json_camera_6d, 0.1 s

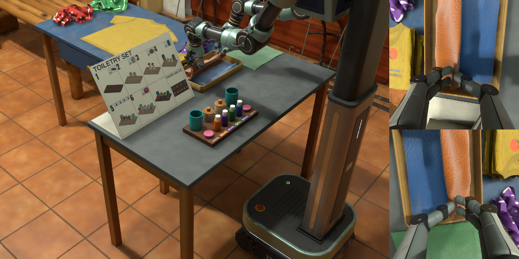R 130 -373 2231, -34 77 54, -72 -58 38, 0, tips 0 -6 142, 12 9 146, -12 9 145. L 4 -287 2106, 0 56 83, 72 58 -39, 2, tips 0 8 143, 12 -11 146, -12 -11 146. Base. Camera 1117, 1 -80 -60
{"right": {"position": [0.130, -0.373, 2.231], "rotation": [-0.610, 0.254, -0.751, -0.715, -0.583, 0.384], "gripper": 0.000, "thumb": [0.000, -0.006, 0.142], "index": [0.012, 0.009, 0.146], "middle": [-0.012, 0.009, 0.145]}, "left": {"position": [0.004, -0.287, 2.106], "rotation": [0.697, -0.597, 0.396, 0.717, 0.578, -0.391], "gripper": 0.002, "thumb": [0.000, 0.008, 0.143], "index": [0.012, -0.011, 0.146], "middle": [-0.012, -0.011, 0.146]}, "base": [0.000, 0.000, 0.000]}

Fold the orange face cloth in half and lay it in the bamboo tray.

{"right": {"position": [0.134, -0.377, 2.224], "rotation": [-0.610, 0.247, -0.753, -0.716, -0.579, 0.390], "gripper": 0.000, "thumb": [0.000, 0.007, 0.135], "index": [0.012, -0.004, 0.140], "middle": [-0.012, -0.003, 0.140]}, "left": {"position": [0.008, -0.290, 2.098], "rotation": [0.697, -0.597, 0.396, 0.717, 0.578, -0.391], "gripper": 0.000, "thumb": [0.000, -0.007, 0.136], "index": [0.012, 0.004, 0.140], "middle": [-0.012, 0.003, 0.140]}, "base": [0.000, 0.000, 0.000]}
